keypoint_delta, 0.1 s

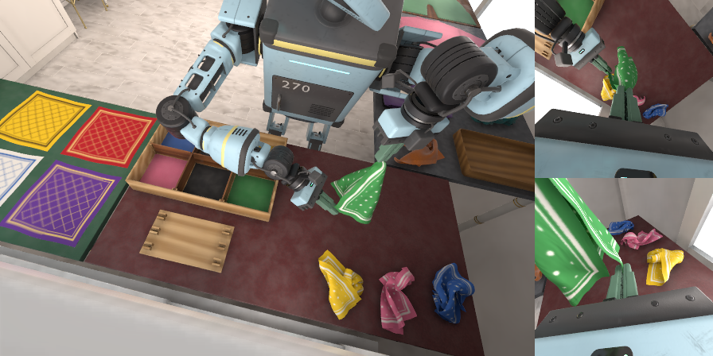R 241 610 269, 80 43 -42, -47 1 -88, 2. L 290 406 311, -1 100 0, 98 1 22, 2. Base. Camera 793, 7 86 51, 100 -9 0

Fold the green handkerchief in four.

R498487505493513502498513510 L509506502497501498505501502 B500500500
